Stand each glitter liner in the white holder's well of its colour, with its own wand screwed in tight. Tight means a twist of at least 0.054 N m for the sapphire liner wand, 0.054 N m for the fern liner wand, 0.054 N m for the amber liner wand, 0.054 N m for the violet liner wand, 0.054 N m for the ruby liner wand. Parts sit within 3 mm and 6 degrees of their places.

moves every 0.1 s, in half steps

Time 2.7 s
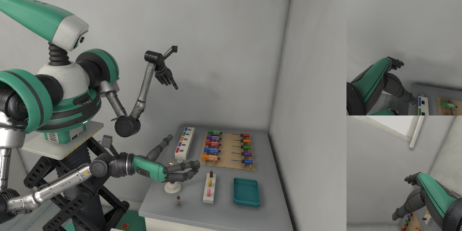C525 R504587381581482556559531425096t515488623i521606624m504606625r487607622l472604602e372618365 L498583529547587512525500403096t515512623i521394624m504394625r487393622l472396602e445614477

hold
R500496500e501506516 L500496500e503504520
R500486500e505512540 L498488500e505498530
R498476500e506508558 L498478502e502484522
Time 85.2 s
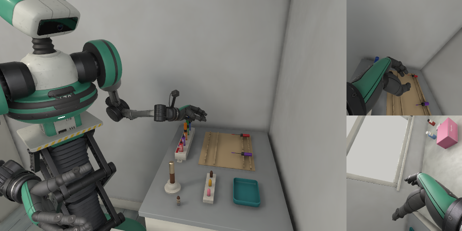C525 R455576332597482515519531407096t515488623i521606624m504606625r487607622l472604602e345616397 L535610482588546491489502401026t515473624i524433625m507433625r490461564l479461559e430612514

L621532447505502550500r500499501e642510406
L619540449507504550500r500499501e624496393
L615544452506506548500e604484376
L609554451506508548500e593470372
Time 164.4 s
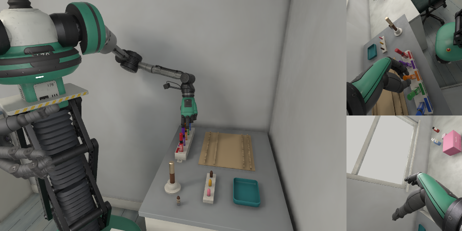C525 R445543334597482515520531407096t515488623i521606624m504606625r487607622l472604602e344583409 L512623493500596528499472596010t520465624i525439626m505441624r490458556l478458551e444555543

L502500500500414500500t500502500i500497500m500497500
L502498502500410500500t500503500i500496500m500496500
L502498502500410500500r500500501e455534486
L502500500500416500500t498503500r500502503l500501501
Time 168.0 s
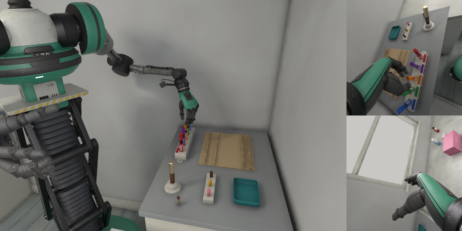C525 R445543334597482515520531407096t515488623i521606624m504606625r487607622l472604602e344583409 L511616493488598516440480577025t516473624i523433625m506434625r491461563l478460556e432560544

L496484474497384496500t499500500r499499503l501501503e449554452
L493492461500382500500e468562432
L492498455503382504500t499498500i500502500m500501500e487564413
L492504455501384506500t500496499m500502499
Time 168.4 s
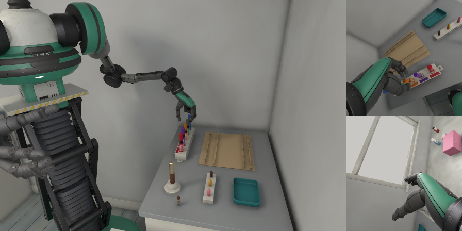C525 R445543334597482515519531407096t515488623i521606624m504606625r487607622l472604602e344583409 L510614486481598501402481509024t515473624i523433625m506434625r490460566l479461559e424572532

L493508463499388508500t500499500m500501500
L496516476498396511500t501495499i500503499m500502499
L498522490498410511500t500501501i500501500m500500501
L499528496499442508500t500497500i500502500m500501500
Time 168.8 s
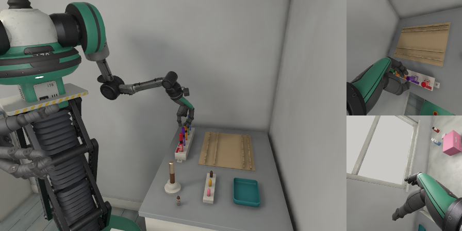C525 R445543334597482514519531407096t515488623i521606624m504606625r487607622l472604602e344583409 L509617481480597484423474442018t515469624i523436625m506436625r490460566l479461559e424580512

L500528498501474504500t500502501i500499501m500499501
L500522500i500499500
L500514500
L500506500
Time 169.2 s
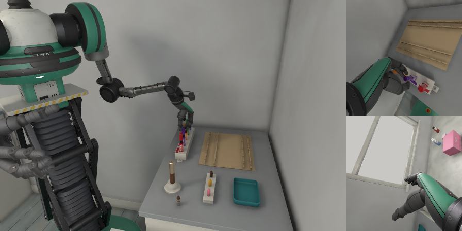C525 R445543334597482515520531407096t515488623i521606624m504606625r487607622l472604602e344583409 L509621481481596481430473434021t515471625i523435625m506435625r490460566l479461559e425581509

Lt500501500
hold
hold
L500500498500508500500t500494500i500504500m500505500
L500500498500516500500t500494500
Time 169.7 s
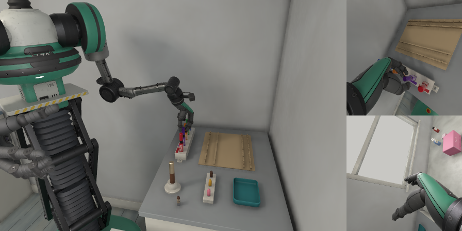C525 R445543334597482515520531407096t515488623i521606624m504606625r487607622l472604602e344583409 L509622481480596482429473435020t515471625i524436625m506436626r490460566l479461559e424581509

L500500498500530500500i500505500m500506500
L500500500500544500500t500499500i500501500m500501500e501488540
L500502498500558500500t501491497i499504499m500504498r500500499l500499499
L500502498498568500500t501484495i499506498m500507497r500500497l500500497
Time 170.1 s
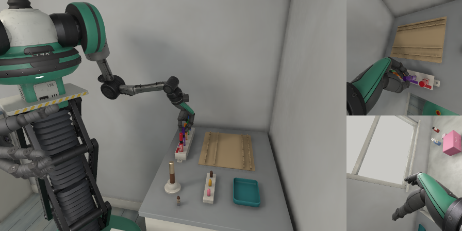C525 R445543334597482515520531407096t515488623i521606624m504606625r487607622l472604602e344583409 L509622481476596489413473458011t516466625i523439625m506440626r490460565l479461559e425579516

L500502498498586500500t501484494m500507496l501500497
L500502498498602500500t500484494i499507497m500508496r500500497l501499497
L499502496500616500500r500500497l501499498
L497502496498622500500t499486495l500500498
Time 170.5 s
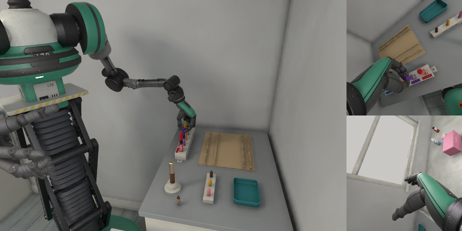C525 R445543334597482515520531407096t515488623i521606624m504606625r487607622l472604602e344583409 L509622480474596507406473522009t516464624i523440625m506440625r490460562l479460555e429572529

L496502499498624502500t500484494i499507498m500509496r500500497l500500498
L496500499498624502500t500482493i499508498m500510496l500500498
L496500499498622502500r500499497l500499498
L496502501498614500500t500486495i499506498m500508497
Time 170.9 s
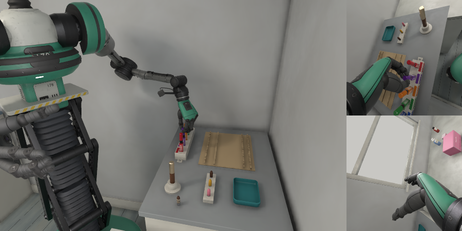C525 R445543334597482515520531407096t515488623i521606624m504606625r487607622l472604602e344583409 L509622480488596525456472585009t516464624i524440625m506440625r490460559l479460553e440561539

L496500503498576500500t500495499i499502499m500503499r500500501l500500501
L498500502498524502500t500501500i500499500m500499500
L500500502498458502500t500501500i500499500
L502500502500406500500t500502500i500498500m500497500
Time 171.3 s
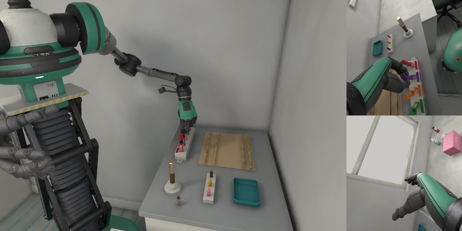C525 R445543334597482515520531407096t515488623i521606624m504606625r487607622l472604602e344583409 L509622481493596526476473593012t516466624i524439625m506439625r490460560l478460554e443559540

L502500502500380498500t500502500i500497500m500497500e435546479
L502500502500374498500t500503500i500497500m500496500
L502498502500372498500t500503500m500498500r500500501l500500501
L504498501500372500500t499503500r500500503l501501502
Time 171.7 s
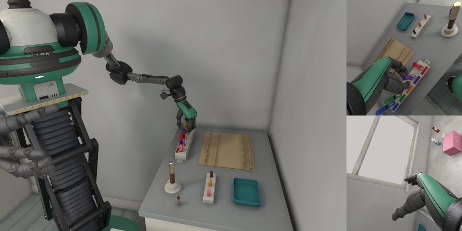C525 R445543334597482515520531407096t515488623i521606624m504606625r487607622l472604602e344583409 L508622481476596512414474543018t516469624i524436625m506435625r490460560l478460554e431568534

L504500501502372500500t499503500i500499500r500500504l501502503
L502500502502372500500t499497500i500501500m500502500r500500505l501501505
L501498504502374502500t499496500i500504500m500504500l500500504
L499498504500382502500m500505500
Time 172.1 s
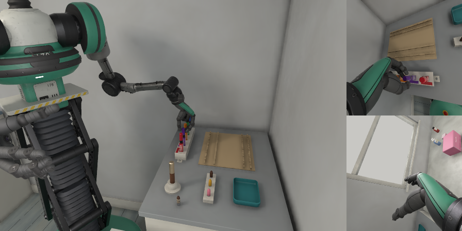C525 R445543334597482515519531407096t515488623i521606624m504606625r487607622l472604602e344583409 L509622481476596488412473461016t515468624i524437625m506437625r490460565l479461559e425578518

L498498500502424502500t500497500i500504500m500505500
L500500498502476500500t501495499i499501500m500502499
L502500500502542500500t502483494i498507498m500507497r500499498l500500498
L502500500500592500500t503473488i498512495m499511494r500500497l501500497
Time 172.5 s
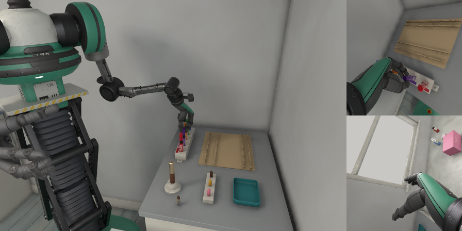C525 R445543334597482515520531407096t515488623i521606624m504606625r487607622l472604602e344583409 L509622481479596483423473442010t515465624i523439625m506440625r490460565l479461559e424580512

L500500498500620500500t502476490
L499500496500626500500t502479491r500500497l501499497
L497498494500628500500t501481492m501509496r500500497
L497498494498628500500t501482493i497513496m501506498l500500498
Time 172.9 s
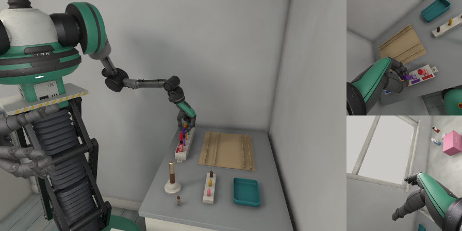C525 R445543334597482515520531407096t515488623i521606624m504606625r487607622l472604602e344583409 L509622481474596507406473519006t516462623i525439625m505444623r490460561l479460556e428572529

L497498496498628500500m501505498r500500497l500500498
L498500498498626502500t500483494i497512496m500504499l500500498
L496500499498626502500t499485495i498510497m500503499r500499497l500499498
L496500501498618500500t499490496i498507497m500502499
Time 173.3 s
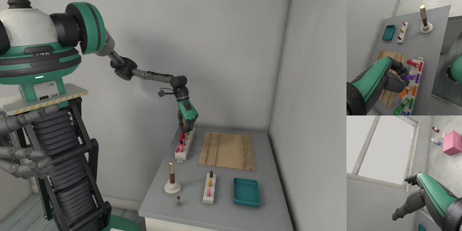C525 R445543334597482515520531407096t515488623i521606624m504606625r487607622l472604602e344583409 L509622481488596525455472585006t516462624i524439625m506444624r490460559l479460553e440561539

L496500501498578500500t500496499i499503500m500501500r500500501l500500501
L498500500498524500500t500500499i500499500m500499500
L500500500498458500500t500501500i500499500
L502500502498408500500t500501500i500498500m500498500
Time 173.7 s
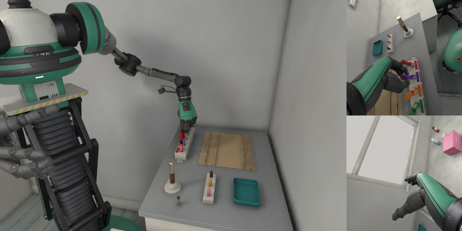C525 R445543334597482515520531407096t515488623i521606624m504606625r487607622l472604602e344583409 L509623481494596527475473593010t516464624i525437626m506443624r491460559l479460554e443559541

L503498504498380500500t500502500i500498500m500497500e438546480
L503498504500374498500t500503500i500496500m500496500
L504498501500372498500
L504498501502372498500t500504500i500499500m500497501r500500502l500500502
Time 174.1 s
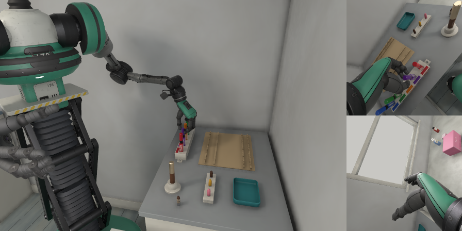C525 R445543334597482515520531407096t515488623i521606624m504606625r487607622l472604602e344583409 L508622481476597512414474543016t516467624i525433626m506439624r491460560l479460554e431568535

L502500502502372500500i499501500m501497501r500501503l500501503
L500500502502374502500t499499501i499503500m501500502r500500506l500501505
L500498502500374502500t499497501i499506500m501503501
L500498502500382502500
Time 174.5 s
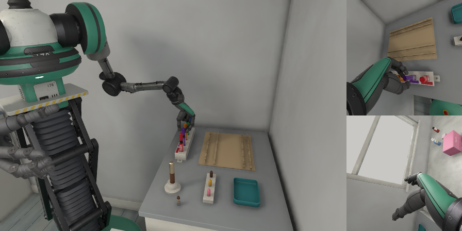C525 R445543334597482515519531407096t515488623i521606624m504606625r487607622l472604602e344583409 L509622481476596488412473461016t515468625i524436626m507438626r491460565l478461559e425578519

L500498500502424500500t500497500i500506500m500504500
Lt500493498i500503499m499504499
L500500500t501486496i499505498m499506497r499500497l501499498
L500500500500500502500t502484494i499506497m499507496
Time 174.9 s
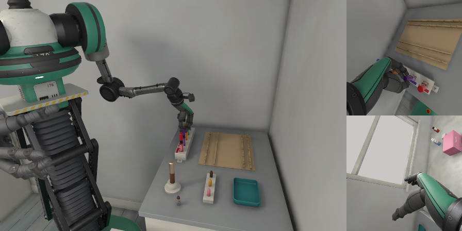C525 R445543334597482515520531407096t515488623i521606624m504606625r487607622l472604602e344583409 L509622481481596481430473434010t515465624i524440625m506441625r490460565l478461559e425581511

Lt502488496i499506498m500506497l501499497
Lr500500497l501500498
Lt501489497i498508498m500506498l500500498
L500500498500526500500t501488496m500507497r500500497l500500498
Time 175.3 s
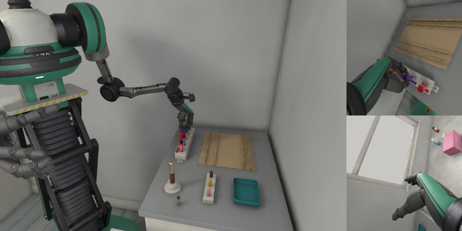C525 R445543334597482515520531407096t515488623i521606624m504606625r487607622l472604602e344583409 L509622481480596481430473434008t515464624i524439625m506442625r490460562l479460556e425581510

L500500498500570500500r500500497l500500498
L499500496500608500500t501489497i499506498m500505498l500499498
L499500496498622500500t500491497i499505498m500504498r500499497l500499498
L499500496498626500500t500492497l500499498
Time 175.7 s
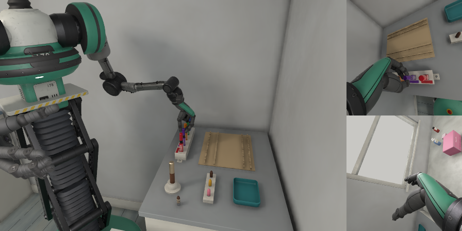C525 R445543334597482515520531407096t515488623i521606624m504606625r487607622l472604602e344583409 L509622480473596498404473488009t516464624i524439625m506442625r490460559l478459553e426576523

L499500496498626500500t500493498i499504499m500503499l500499498
L497500496498628500500i499505499r500499499l500499498
L498498498498626500500t500490497i499506498m500504499
L496500501498626500500r500499499
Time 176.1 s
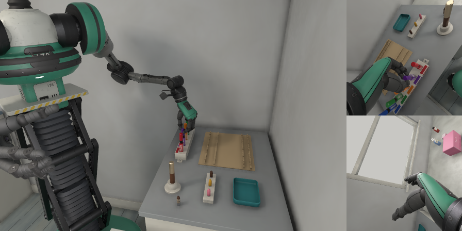C525 R445543334597482515520531407096t515488623i521606624m504606625r487607622l472604602e344583409 L509623480481596520430472566009t515465624i524439625m506442625r490458557l478458551e435565537

L496500501498624502500t499491497r500499499
L496500501498600502500t500495498i499503499m500502499
L498498500498554502500t500499500i500500501m500499500r500500501
L500498500498490500500t500501500i500499500r500501501
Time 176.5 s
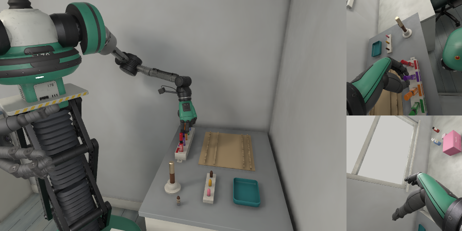C525 R445543334597482515519531407096t515488623i521606624m504606625r487607622l472604602e344583409 L508623481496596528486472595010t516465624i524439625m506442625r490458556l478458551e445558541

L502498502498428498500t500501500i500498500m500498500
L502500502498390498500t500502500i500497500m500497500e439540486
L503500504498376498500t500503500i500497500m500497500
L502500502498372498500t500505500i500496500m500494500r500500502l501501503
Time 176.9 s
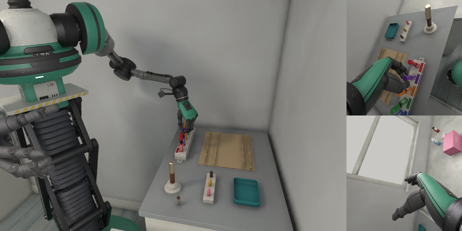C525 R445543334597482515520531407096t515488623i521606624m504606625r487607622l472604602e344583409 L508623481482596519433474569015t515468624i524436626m506439625r490459557l478458551e435564538

L502500502500372498500i500498500r500501506l500501503
L504498501502372500500l501502506
L503498504502374502500i500501500r500501503l500501504
L502498502502374502500t500494500i500506500m501504500r500500504l501502505
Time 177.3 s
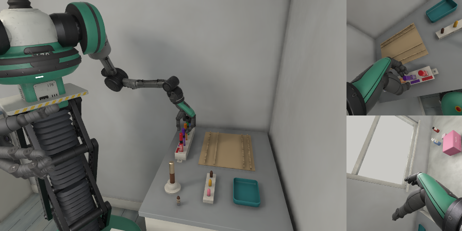C525 R445543334597482515519531407096t515488623i521606624m504606625r487607622l472604602e344583409 L509623481474596497404474492022t515472624i524434626m506434625r490460563l478460556e426575526

L500500502502374502500t500495500
L498500502502400502500t500495500i500506500m500505500
L498498500502448500500t500499500i500501500m499500500l500500501
L502498500502510500500t501489497i499506498m500504498r500500499l500499499
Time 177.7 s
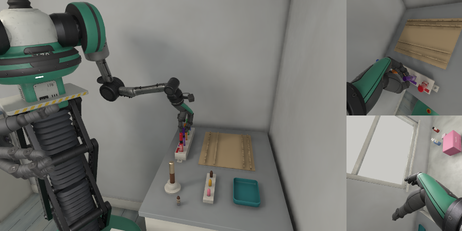C525 R445543334597482514519531407096t515488623i521606624m504606625r487607622l472604602e344583409 L509623481481596481430473434013t515467625i524440626m506439625r490460566l479461559e424581511

L502500498500570500500t502480493i498510496m500508496r500500497l501500498
L502500498500608502500t502483494i498509497m500508497l501500497
L500500498500624500500t501484494i498509497m499508497r500500497l501500497
L499498496500628500500t501483493m499509496r500500497
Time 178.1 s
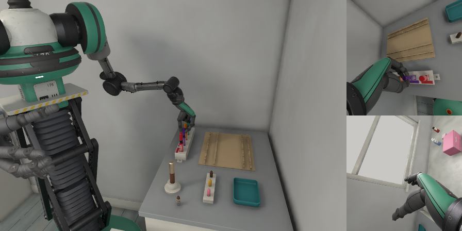C525 R445543334597482515520531407096t515488623i521606624m504606625r487607622l472604602e344583409 L509623481473596497404473488009t516464624i524441625m506439625r490460563l479461556e426576523

L497498496498628500500i498510496m500509496l500500498
L497500494498626502500t500485494i498509497r500500497l500500498
L495500497498626502500
L496500499498626500500m500508497r500499497l500499498
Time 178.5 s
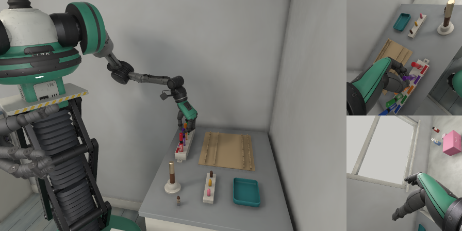C525 R445543334597482515520531407096t515488623i521606624m504606625r487607622l472604602e344583409 L509623480480596520430472566008t516464624i524441625m506439624r491460559l479461554e435565537

L494498501498626500500
L496498501498600502500t500492498i499504499m500504499r500500499l500500499
L498498500498554502500t500501500i500501500m501500500r500501501l500501501
L500500502498492502500i500499500m500499500
